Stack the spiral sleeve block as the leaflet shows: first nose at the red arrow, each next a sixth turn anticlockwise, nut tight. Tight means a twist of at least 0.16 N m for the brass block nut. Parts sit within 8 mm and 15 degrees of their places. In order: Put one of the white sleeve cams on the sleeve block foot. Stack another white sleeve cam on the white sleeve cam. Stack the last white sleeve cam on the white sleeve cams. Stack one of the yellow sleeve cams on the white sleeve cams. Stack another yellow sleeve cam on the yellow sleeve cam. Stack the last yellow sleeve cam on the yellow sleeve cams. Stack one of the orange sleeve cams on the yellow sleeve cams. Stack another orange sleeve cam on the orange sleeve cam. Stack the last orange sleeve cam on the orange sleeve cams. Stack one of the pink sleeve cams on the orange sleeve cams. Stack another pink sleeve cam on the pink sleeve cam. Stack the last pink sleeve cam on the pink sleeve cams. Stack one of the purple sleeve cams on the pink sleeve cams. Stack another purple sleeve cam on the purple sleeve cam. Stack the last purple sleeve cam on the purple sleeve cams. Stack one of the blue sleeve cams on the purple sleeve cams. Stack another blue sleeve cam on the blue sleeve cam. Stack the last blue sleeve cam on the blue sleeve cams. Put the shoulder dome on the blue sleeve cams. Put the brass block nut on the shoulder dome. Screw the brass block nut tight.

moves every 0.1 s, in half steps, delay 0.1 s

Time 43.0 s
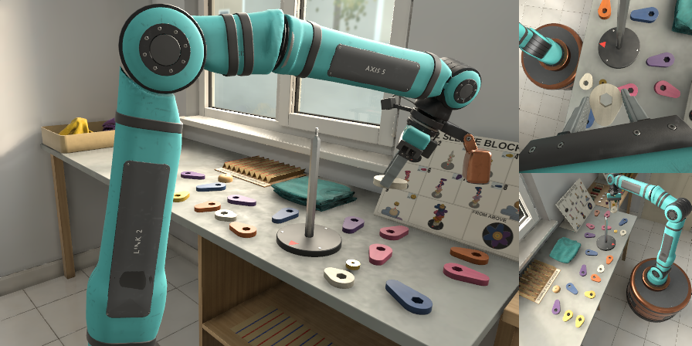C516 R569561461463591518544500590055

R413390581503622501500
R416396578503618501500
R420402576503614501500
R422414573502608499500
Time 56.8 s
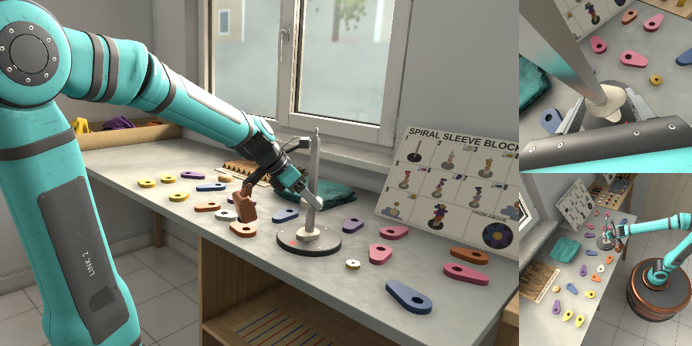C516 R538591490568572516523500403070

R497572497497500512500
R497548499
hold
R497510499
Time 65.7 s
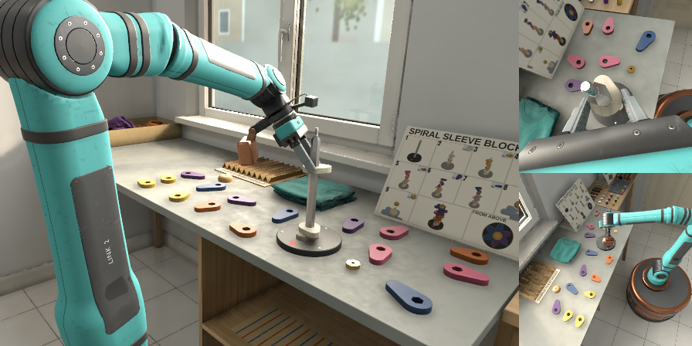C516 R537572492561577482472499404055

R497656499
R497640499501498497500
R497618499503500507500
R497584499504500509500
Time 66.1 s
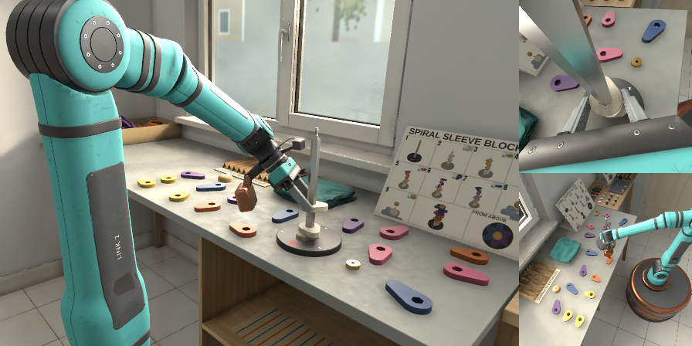C516 R537596492566573481473500404055

R497556499502500510500
R499530498
hold
hold
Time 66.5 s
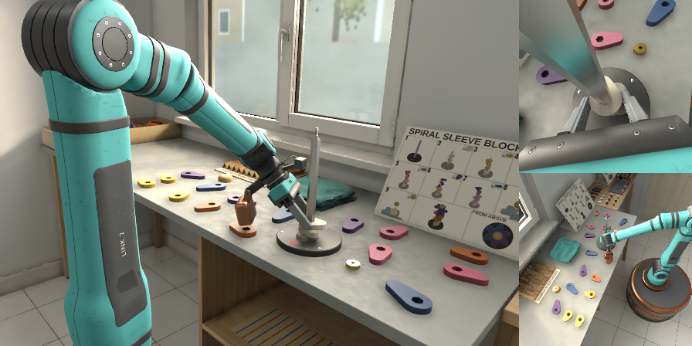C516 R537603492563576482473499404055

hold
R499500498501500502518
hold
hold
hold
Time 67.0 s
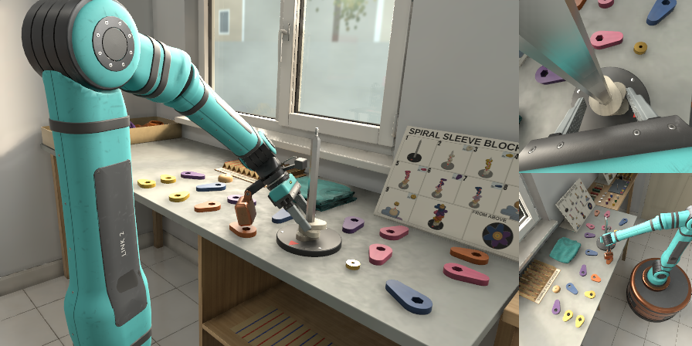C516 R537604492562576482473499404073

R487486501
R467470510500498500500
R435458526501490502500
R401454549502482504500
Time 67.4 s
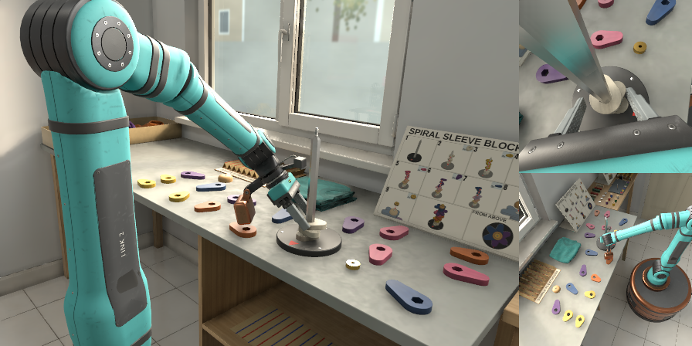C516 R536602492562576482473499404073

R375462574503470507500
R359472593502462510500
R352484605501456513500
R349490611499454513500
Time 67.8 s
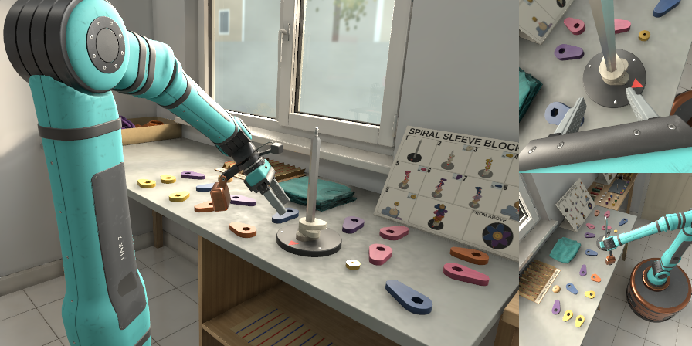C516 R515595504562578493489500401073

R348494613499452513500
R348496613499452513500
R349496615499450513500
R348496613499450513500
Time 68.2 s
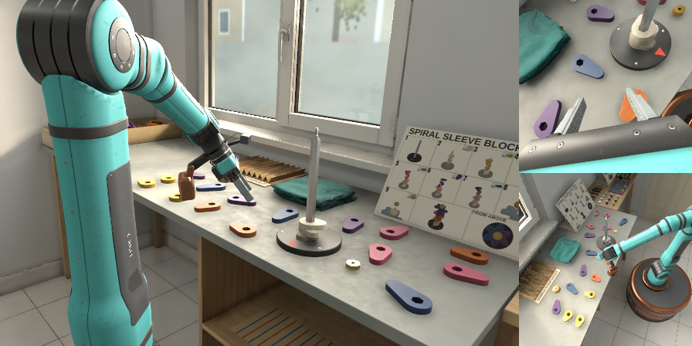C516 R491595523556583508515499401073

R349496615497450514500
R349496615497450514500
R349498615496450515500
R348500613495450513500
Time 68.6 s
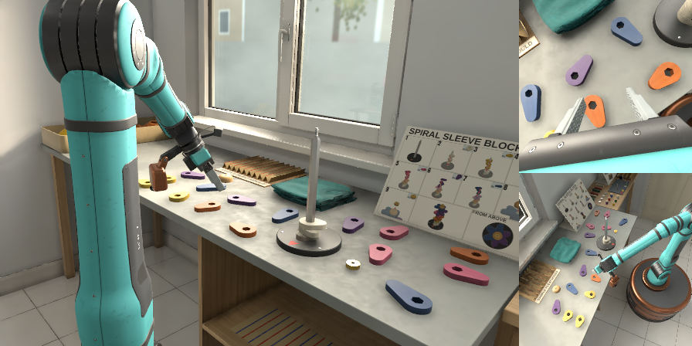C516 R467594541546586520541499409073

R353510609494452511500
R363524602493456509500
R390540582495464509500
R428554555
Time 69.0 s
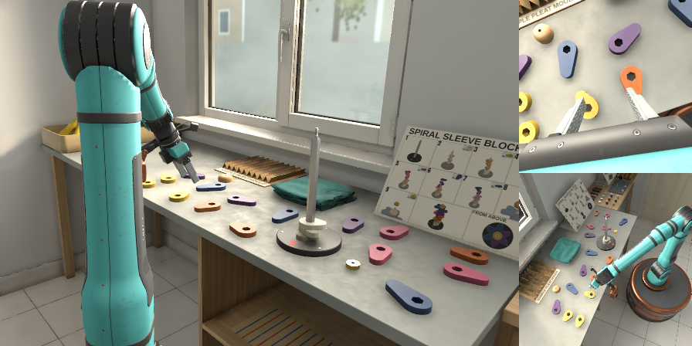C516 R444596559535590527563499422073

R464550527500488504500
R487532510501494502500
hold
hold
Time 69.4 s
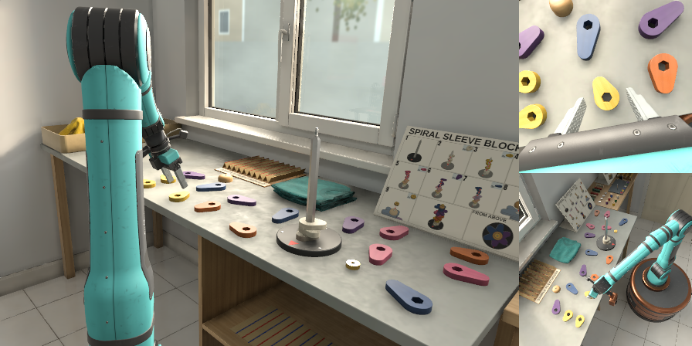C516 R438604564531591529569499427073

hold
R499498498
R499500498
R499516498
R501536497500498500500
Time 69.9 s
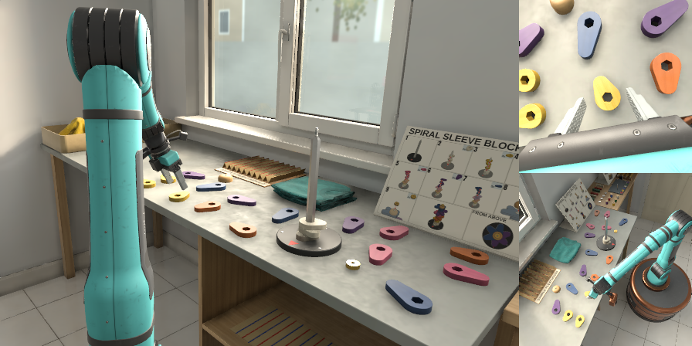C516 R438604564531591529569500428073

R501548497
R501550497
R499538498
R498526496500500500476
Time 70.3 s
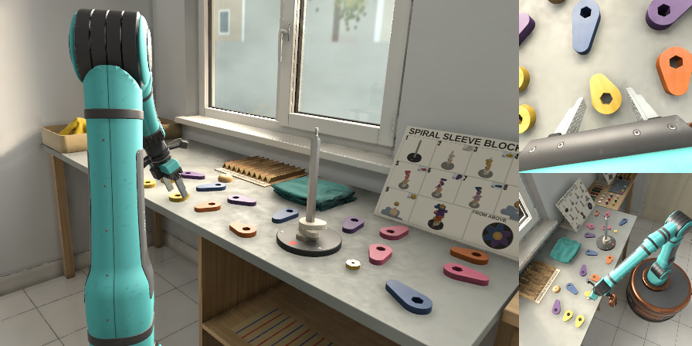C516 R438612564531591529570499428073

R498512496
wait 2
R499498498
R499484498
R503464497
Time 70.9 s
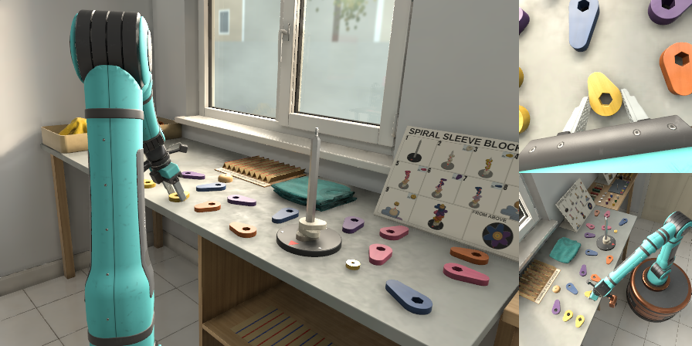C516 R438614564531591529570499428055

R516432487
R535406474500502500500
R561392454502504499500
R582386438502506499500
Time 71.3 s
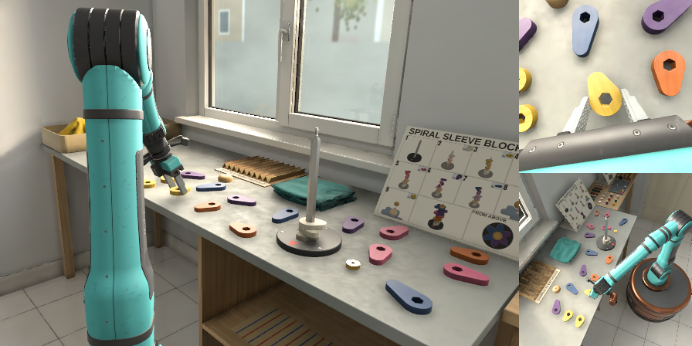C516 R441604562531591529569499428055

R599390427500508500500
R608394421500508500500
R612400417500508500500
R614402416499510498500
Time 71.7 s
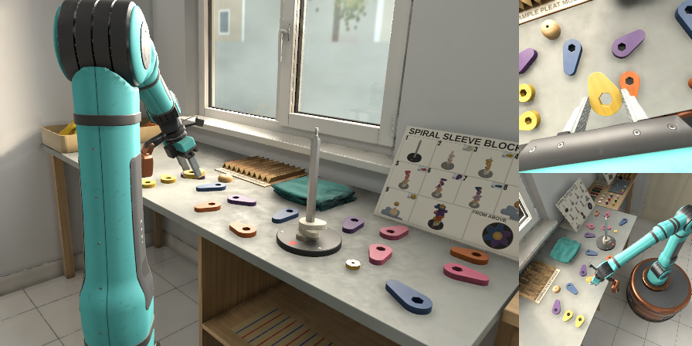C516 R454589552531591528567500426055

R615404413501510497500
R615406413499510498500
R617406413499508498500
R617406413499508498500
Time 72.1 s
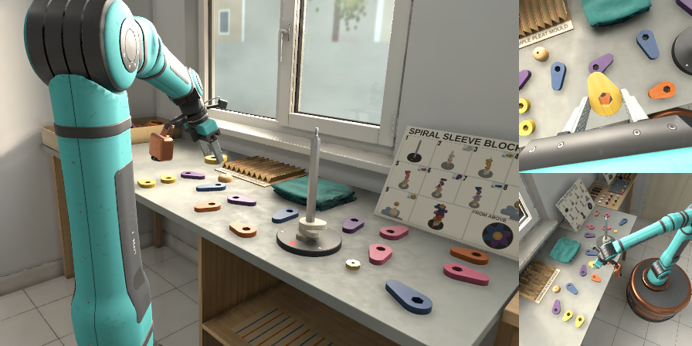C516 R472574539532591527564500423055

R618406414499508498500
R618404414501510497500
R616406415499510498500
R616406415499510498500
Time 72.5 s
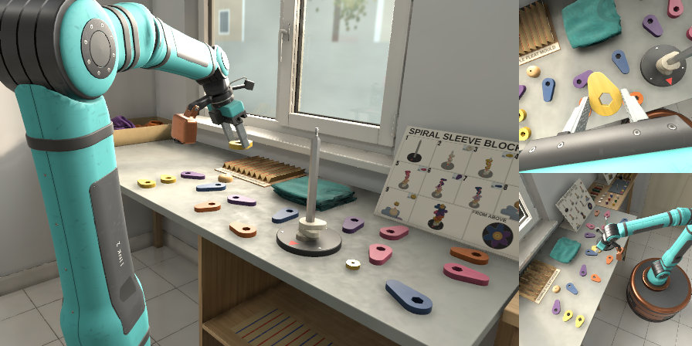C516 R494557524533591525560500420055

R617406413499510498500
R620408414501510497500
R619412412501510497500
R621418411499508498500
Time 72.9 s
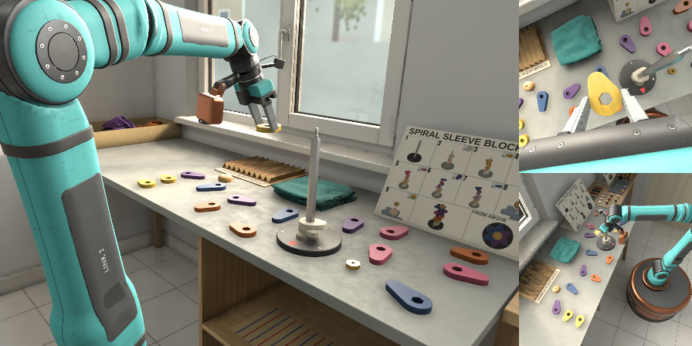C516 R512542510535591524556500417055

R619436412499508498500
R612460417499508498500
R589490433499508498500
R561514454
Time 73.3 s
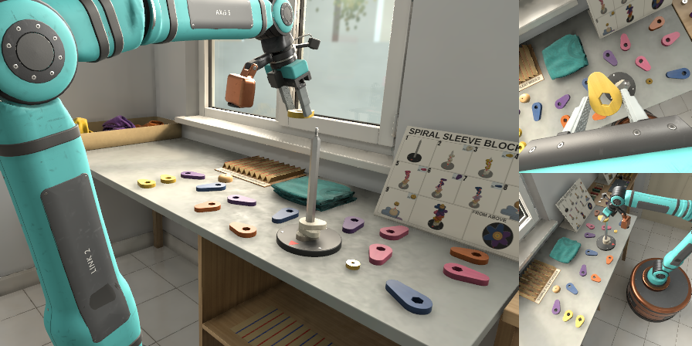C516 R531533496536591523553500415055

R533520475
R515514489
hold
hold
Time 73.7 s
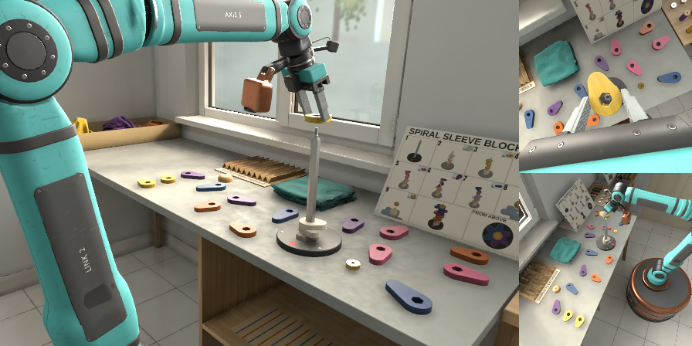C516 R537535492536591522551500414055

hold
R499522498
R499544498500502500500
R499558498
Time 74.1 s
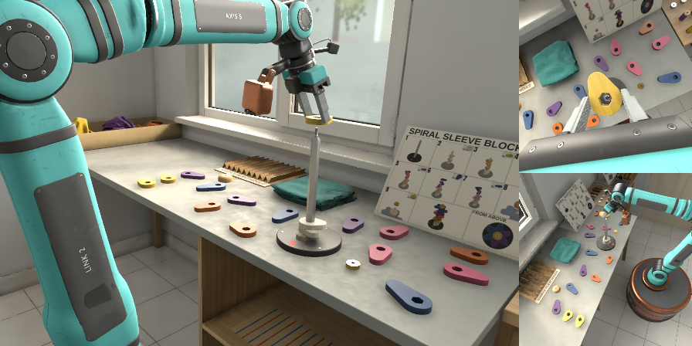C516 R537537492537591521551500414055

R497556499
R497548499
R497544497
R499550498503500497500
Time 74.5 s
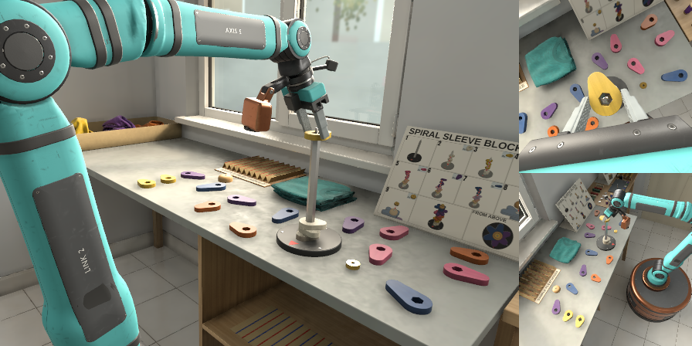C516 R537546492537591521551499414055

R497564499506500493500
R497584499512500482500
R497606499518500471500
R497626499522500460500
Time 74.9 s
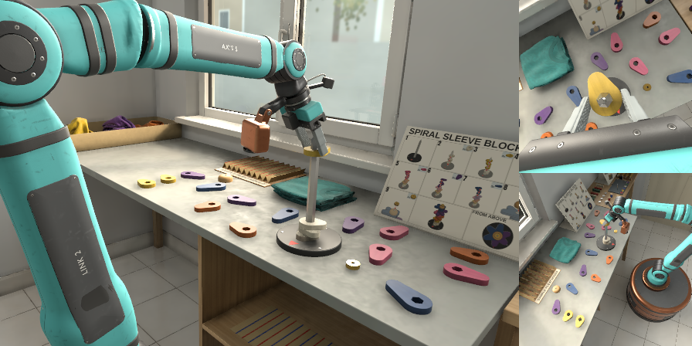C516 R537558492542587524550500414055

R499638498525500457500
R497646499519498468500
R496646500
R495632498504498498500
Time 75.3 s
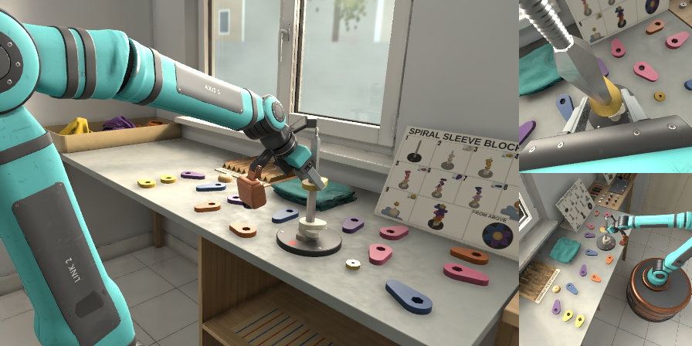C516 R537580492559573534550499413055

R495612498497500508500
R495580498495500509500
R495554498495500509500
R497528497
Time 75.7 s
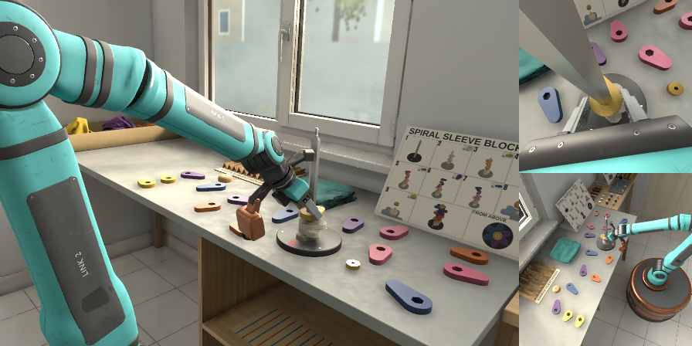C516 R537598492557575533550500414055

hold
hold
hold
R496500500499500503518
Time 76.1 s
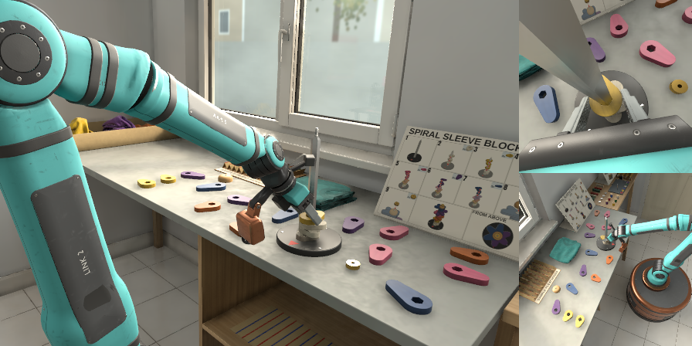C516 R537600492557575533550500414055

hold
hold
hold
R489488494
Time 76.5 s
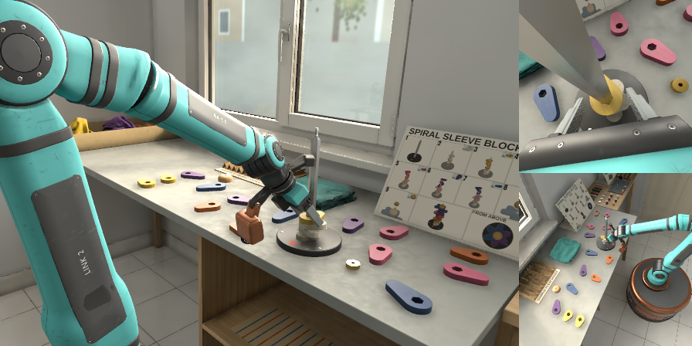C516 R537600492556576533550500414073

R472470486500502500500
R444456491500510500500
R418450507499520503500
R400456530497528503500
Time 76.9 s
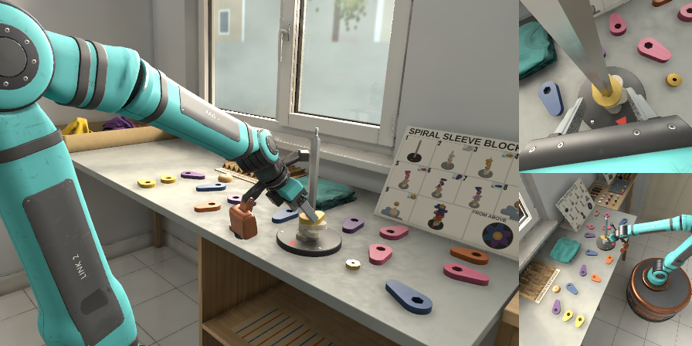C516 R532596491557576531548500412073

R395466554498532505500
R395476574498534505500
R394486593498538505500
R389492611499542507500
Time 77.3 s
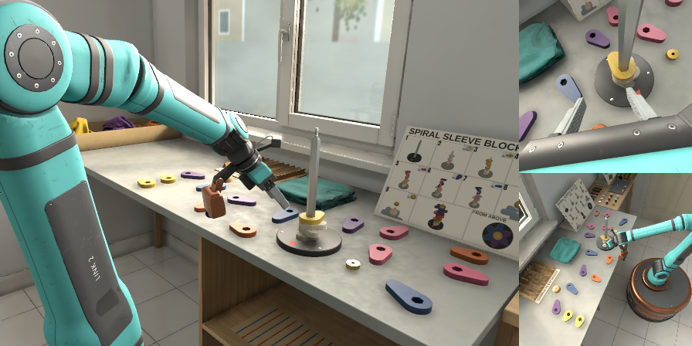C516 R515591500559578520532500405073

R385496623499544507500
R383498629499544509500
R382498631499544509500
R383500633499544509500
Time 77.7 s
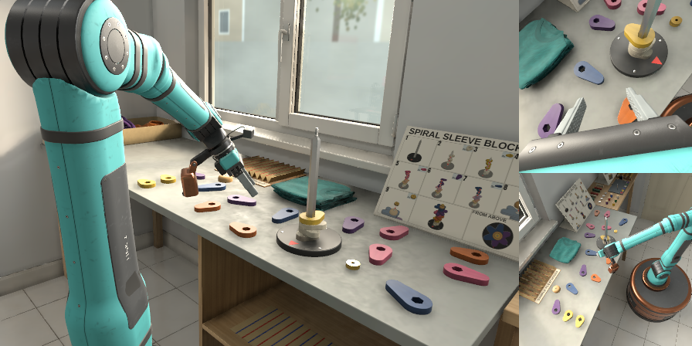C516 R495590522559581503505500400073

R383500633499544509500
R383500633499544509500
R383500633501544508500
R383500633501546508500
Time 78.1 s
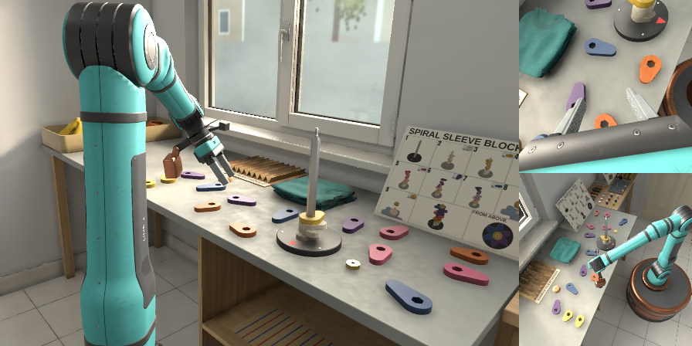C516 R479590540554583490483499401073

R384502635504546509500
R384502635504546509500
R384502635504546509500
R384502635503546507500
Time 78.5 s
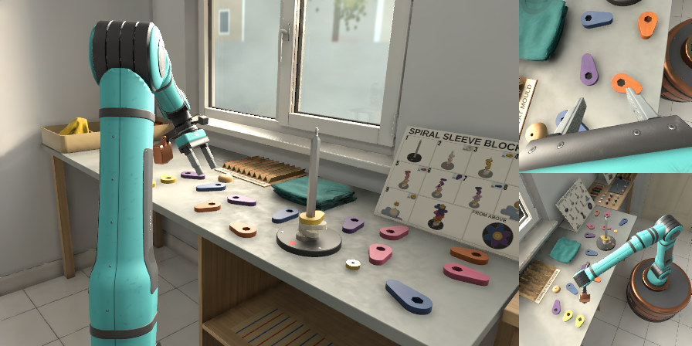C516 R458590565545586477456500410073

R384502635505546507500
R384504635505544507500
R384508635505544507500
R384514635506544508500
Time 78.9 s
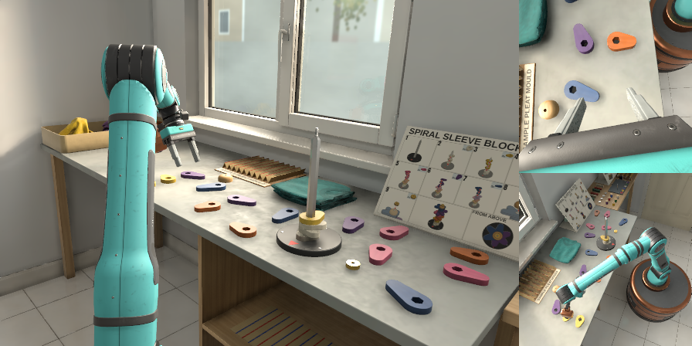C516 R440591587536588469435500424073

R388528629507544506500
R398546616507540506500
R422560588504532505500
R450566556503520503500
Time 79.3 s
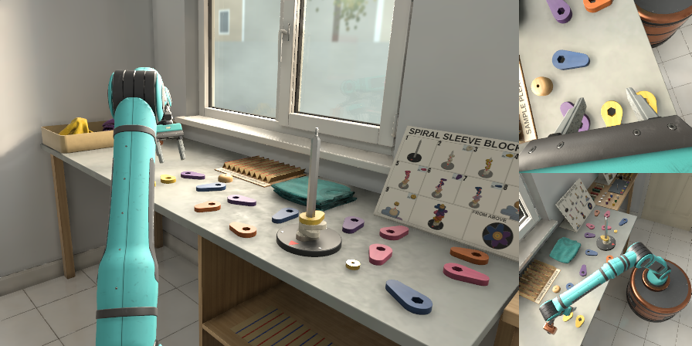C516 R423597606525590465419500441073

R477554527
hold
hold
hold
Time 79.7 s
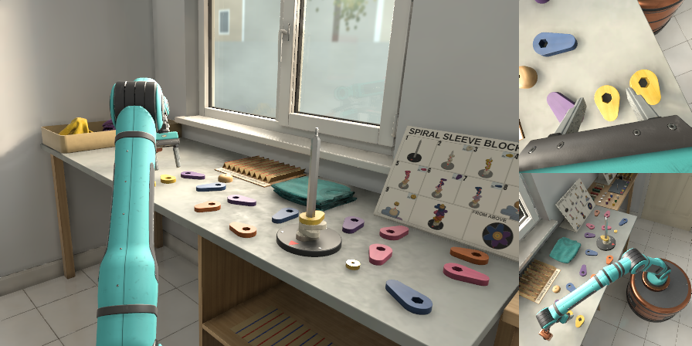C516 R420604609524591465417500444073

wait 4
R501496497
hold
hold
R501516497
R501534497
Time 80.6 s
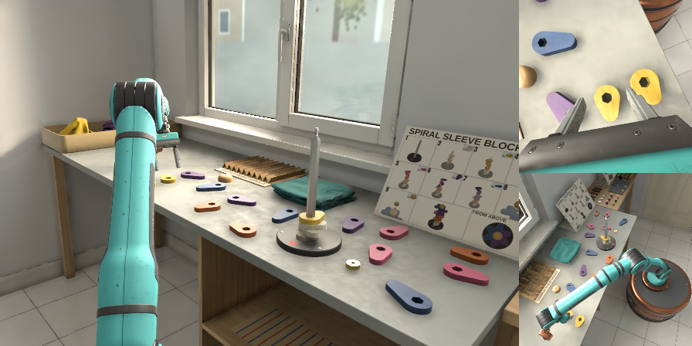C516 R420605610523591465417500444073

R502550499
R500550500
R499538498
R499524498500500500476
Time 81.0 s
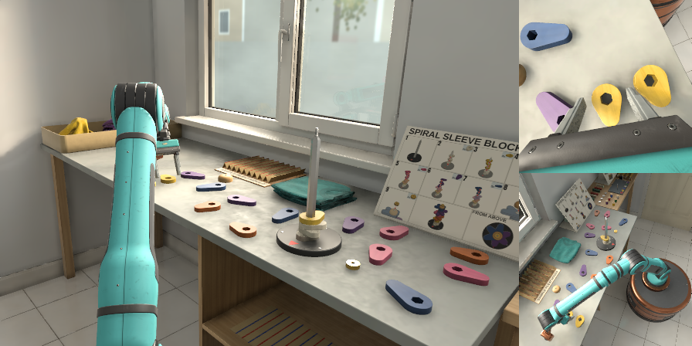C516 R420612610523591465417500444073

R499510498
hold
R501502497
R501498497
R501482497
R504460494
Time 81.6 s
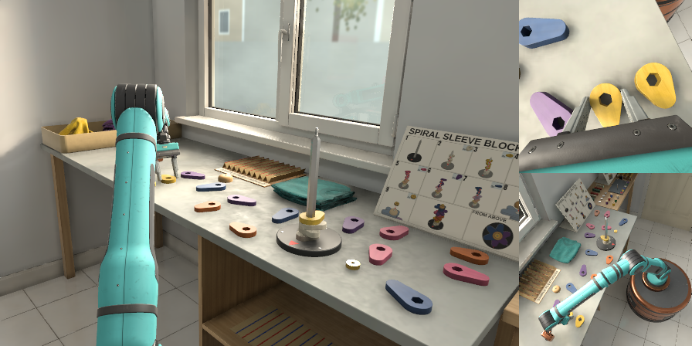C516 R420614610524590464417500444055

R517426479500502500500
R537400460502504499500
R563388434500506500500
R584392412500508500500
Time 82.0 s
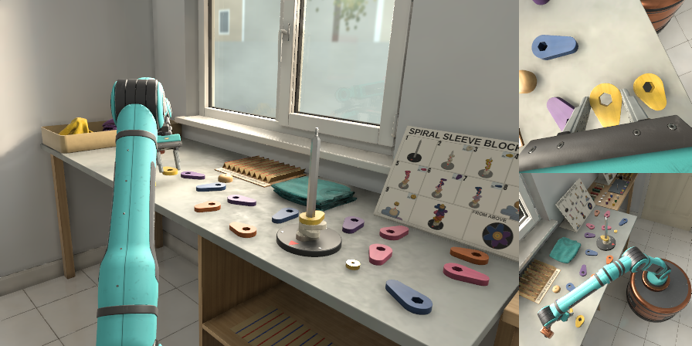C516 R424603606523591464416500445055

R599400396500508500500
R608408388500508500500
R610414385500508500500
R611418383500510500500
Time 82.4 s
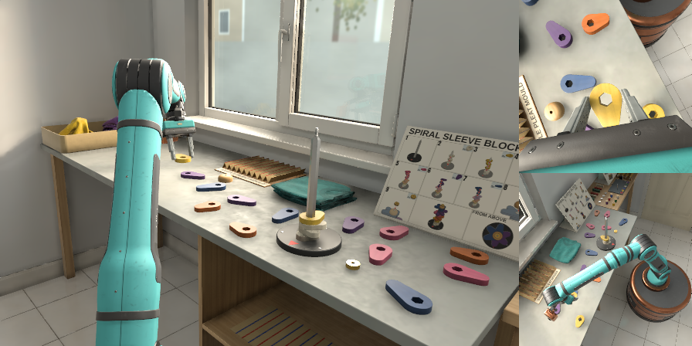C516 R439588590521591464414500449055

R612420382500510500500
R614422381500510500500
R614422381500510500500
R614424381499510498500
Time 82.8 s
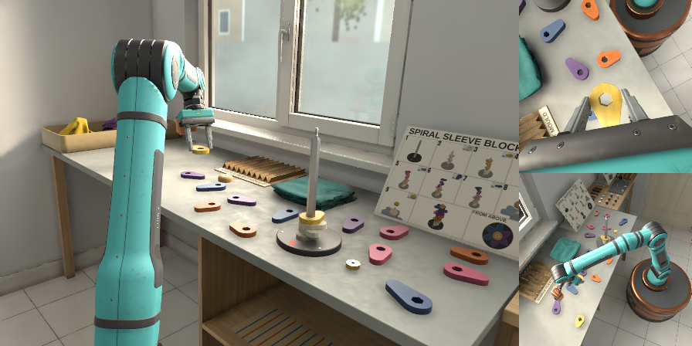C516 R460574569518591462411499455055

R612424382499508498500
R614424381499508498500
R614424381499508498500
R614424381500510500500
